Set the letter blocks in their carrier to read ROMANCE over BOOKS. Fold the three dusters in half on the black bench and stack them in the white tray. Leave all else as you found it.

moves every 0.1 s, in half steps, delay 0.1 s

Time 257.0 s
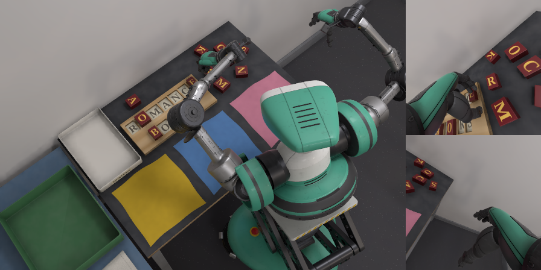C563 R601833523500600500452500588096t515488623i521606624m504606625r487607622l472604602e672839474 L495856497487598484575499434041t515481624i524425625m507425625r490460566l478461560e477795414

L526498530502532500500
L526498530502534500500
L526498530500534498500e502504506
L524500528500532498500
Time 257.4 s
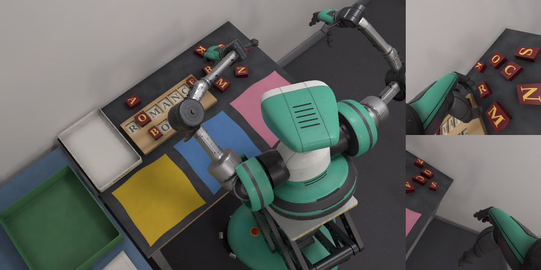C563 R601833523500600500452500588096t515488623i521606624m504606625r487607622l472604602e672839474 L500855503484598488556499417041t515481624i524425625m507425625r490460566l478461560e477797416

L526502528502532500500
L526502530502534500500
L526500530502534498500
L524502530502534498500
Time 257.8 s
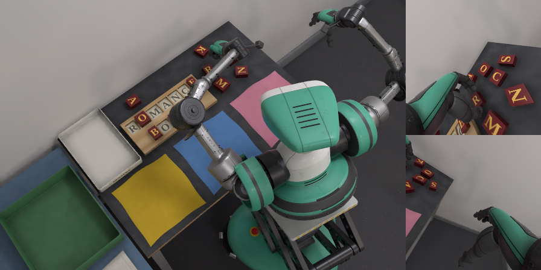C563 R601833523500600500452500588096t515488623i521606624m504606625r487607622l472604602e672839474 L506856510482598492534499406041t515481624i524425625m507425625r490460566l478461560e477798418

L526502530502534500500
L526500530502532500500e507510514
L526500528500532498500e507512514
L526502528500534498500e505516514
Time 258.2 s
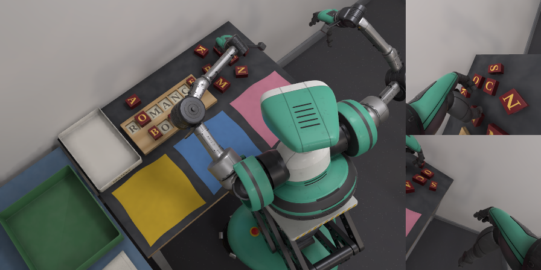C563 R601833523500600500452500588096t515488623i521606624m504606625r487607622l472604602e672839474 L511856517481598497509499400041t515481624i524425625m507425625r490460566l478461560e478802421

L524504530502534498500
L524502530502532498500
L526504528502532498500
L524504530502534500500
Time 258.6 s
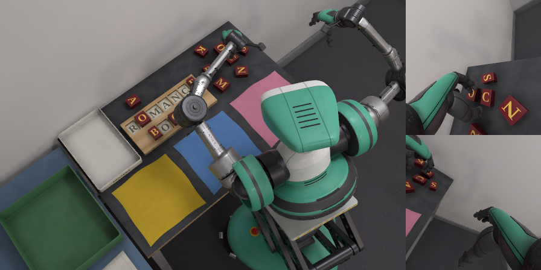C563 R601833523500600500452500588096t515488623i521606624m504606625r487607622l472604602e672839474 L517857524482598502484499401041t515481624i524425625m507425625r490460566l478461560e480806425

L524504530500534500500
L524504530500532498500
L526506528502532498500
L524514526502528500500
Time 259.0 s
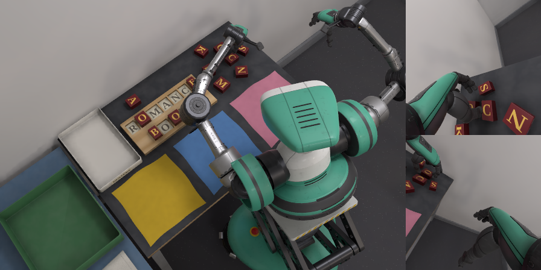C563 R601833523500600500452500588096t515488623i521606624m504606625r487607622l472604602e672839474 L522858530484598506460499408041t515481624i524425625m507425625r490460566l478461560e483812430

L520522523500520500500
L513528517500510500500
L509530511e511510507
L504522506
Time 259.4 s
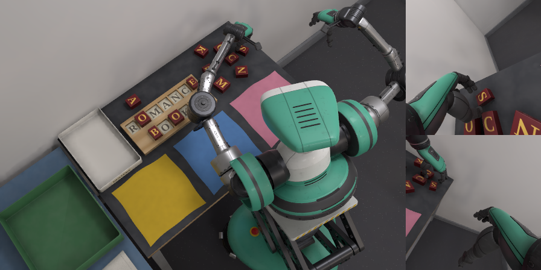C563 R601833523500600500452500588096t515488623i521606624m504606625r487607622l472604602e672839474 L527863536485599508446499416041t515481624i524425625m507425625r490460566l478461560e488818435

L504510502
L500504500
L500502500
hold
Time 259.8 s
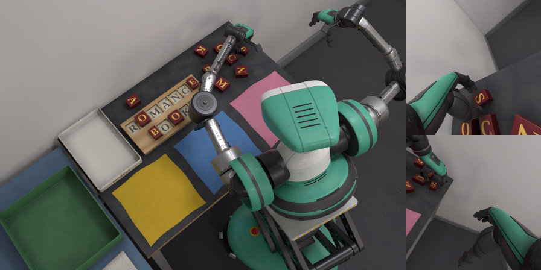C563 R601833523500600500452500588096t515488623i521606624m504606625r487607622l472604602e672839474 L528866537485598509446499416041t515481624i524425625m507425625r490460566l478461560e489819436

hold
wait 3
L500500500500502498500
L502504502
L504508502
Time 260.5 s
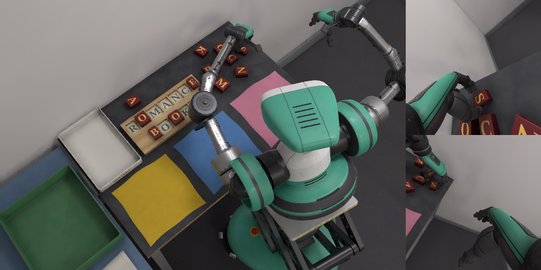C563 R601833523500600500452500588096t515488623i521606624m504606625r487607622l472604602e672839474 L528866537485599509446499416041t515481624i524425625m507425625r490460566l478461560e489819436

L504508502
L502508500
L500510500
L500510500
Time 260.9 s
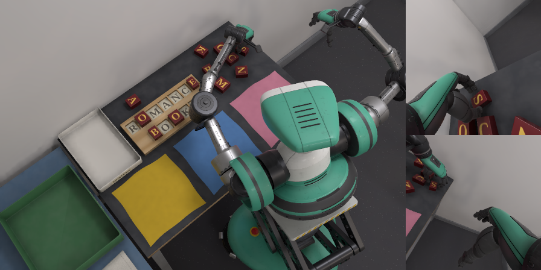C563 R601833523500600500452500588096t515488623i521606624m504606625r487607622l472604602e672839474 L528868537486599508446499416041t515481624i524425625m507425625r490460566l478461560e489820436

L500508500
L500508498
L500508498
L500506500
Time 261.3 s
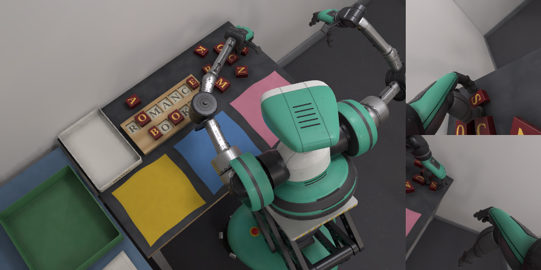C563 R601833523500600500452500588096t515488623i521606624m504606625r487607622l472604602e672839474 L528870537486599509446499416041t515481624i524425625m507425625r490460566l478461560e489821436

L500504500
hold
hold
hold
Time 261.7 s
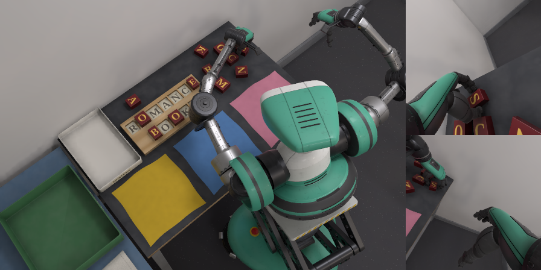C563 R601833523500600500452500588096t515488623i521606624m504606625r487607622l472604602e672839474 L528871537486599509446499416041t515481624i524425625m507425625r490460566l478461560e489822436

Lt500495500i500505500m500505500
Lt500489500i500511500m500511500
Lt500489500i500511500m500511500
Lt500496500i500502500m500501500r500500499l501500499
Lt501490497i499502498m499502498r500500497l501500497
